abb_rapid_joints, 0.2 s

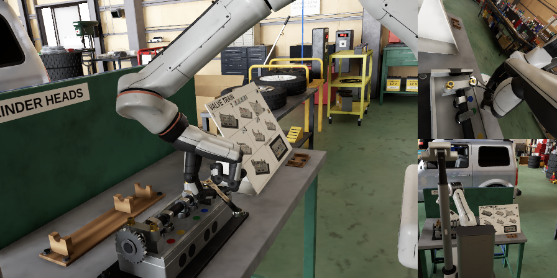R joints -22 42 85 -51 111 124, 544 118 108, -5 -3 -100, -68 -73 5, 0, tips 24 53 153, 26 82 156, 9 64 89, -14 61 79, -31 59 72. Torso joints 570. Base. Camera 189 764 476, 48 -83 -29, -87 -48 -6
MoveAbsJ [-22.5,42.1,84.6,-50.7,110.8,123.9], vmax, fine, tool0;
g_MoveTo 0.0;
Set_thumb [24.5,53.1,153.2];
Set_index [25.6,82.4,156.1];
Set_middle [9.1,63.5,89.4];
Set_ring [-14.4,61.4,79.0];
Set_little [-31.4,59.3,71.9];
Set_torso [570.3];
Set_base [0.0,0.0,0.0];

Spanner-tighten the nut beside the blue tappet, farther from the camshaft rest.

MoveAbsJ [-22.9,41.7,85.4,-51.3,110.0,123.1], vmax, fine, tool0;
g_MoveTo 0.5;
Set_thumb [26.4,61.6,149.5];
Set_index [27.8,69.9,150.1];
Set_middle [9.1,63.6,89.4];
Set_ring [-14.6,61.9,78.6];
Set_little [-30.7,59.3,72.0];
Set_base [0.3,-0.2,0.0];
